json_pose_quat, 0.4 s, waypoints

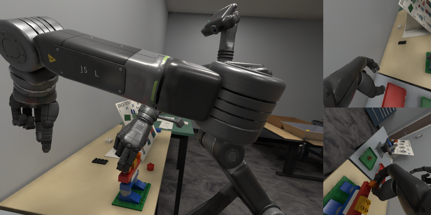R 384 240 135, 34 -11 -93, 29 96 -1, 10, tips 15 32 124, 23 57 125, 6 58 125, -10 42 56, -22 41 51. L 560 311 232, 0 0 -100, -51 86 0, 49, tips 15 -15 124, 23 -79 125, 6 -78 125, -10 -40 66, -21 -39 60. Base. Camera 362 688 390, -15 -98 -16, -99 13 10
{"right": {"position": [0.384, 0.240, 0.135], "rotation": [0.179, 0.142, 0.973, -0.030], "gripper": 0.010, "thumb": [0.015, 0.032, 0.124], "index": [0.023, 0.057, 0.125], "middle": [0.006, 0.058, 0.125], "ring": [-0.010, 0.042, 0.056], "little": [-0.022, 0.041, 0.051]}, "left": {"position": [0.560, 0.311, 0.232], "rotation": [0.001, -0.263, 0.965, -0.001], "gripper": 0.049, "thumb": [0.015, -0.015, 0.124], "index": [0.023, -0.079, 0.125], "middle": [0.006, -0.078, 0.125], "ring": [-0.010, -0.040, 0.066], "little": [-0.021, -0.039, 0.060]}, "base": [0.000, 0.000, 0.000]}

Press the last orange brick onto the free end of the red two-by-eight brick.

{"right": {"position": [0.383, 0.240, 0.131], "rotation": [0.179, 0.146, 0.973, -0.031], "gripper": 0.000, "thumb": [0.017, 0.054, 0.116], "index": [0.021, 0.047, 0.120], "middle": [0.005, 0.048, 0.120], "ring": [-0.010, 0.043, 0.056], "little": [-0.022, 0.042, 0.051]}, "left": {"ring": [-0.010, -0.040, 0.065], "little": [-0.021, -0.039, 0.059]}}
